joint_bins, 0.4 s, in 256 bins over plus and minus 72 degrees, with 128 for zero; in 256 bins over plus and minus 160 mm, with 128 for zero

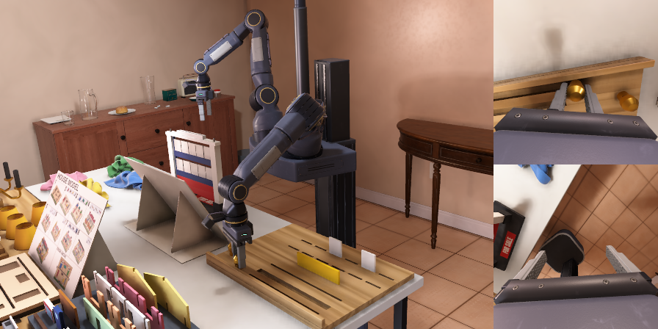R joints 4 -6 -30 120 -24 56 10, 269 -411 298, 0 0 -100, -52 -85 0, 110. L joints 58 61 34 66 124 -57 -9, 471 545 50, 0 0 -100, 4 -100 0, 30. Torso joints 587. Base. Camera 865 1778 737, -32 -90 -29, -93 35 -7

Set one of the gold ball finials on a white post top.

128 128 128 128 128 128 128 255 124 111 130 147 132 126 149 0 128 128 128 128
